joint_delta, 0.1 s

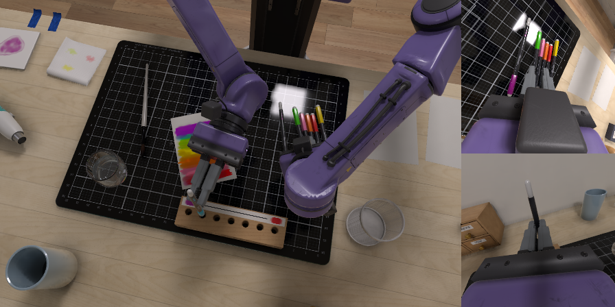R joints 126 0 38 94 -121 -77 -25, 681 -51 925, 98 -15 -16, -15 -99 -1, 8. L joints 106 10 47 56 17 -132 -72, 498 126 818, -66 0 -75, -35 88 31, 15. Torso joints 601. Base. Camera 791 46 1499, -33 -10 -94, -24 97 -2

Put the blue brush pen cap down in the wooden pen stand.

R495499495501492505501492 L500500500501500500500500 B500500500
